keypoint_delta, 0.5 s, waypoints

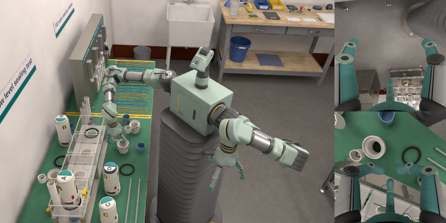R -236 1289 1289, 14 99 8, -1 9 -100, 30, tips 0 -23 132, 20 11 133, -20 12 133. L 253 922 756, 0 100 0, -43 0 90, 142, tips 0 82 147, 71 -41 147, -71 -41 147. Base. Camera 1447, 3 63 78, 100 -5 0

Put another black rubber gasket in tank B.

R592622444475502497500500509t500500500i500500500m500500500 L501500499499501501499501501
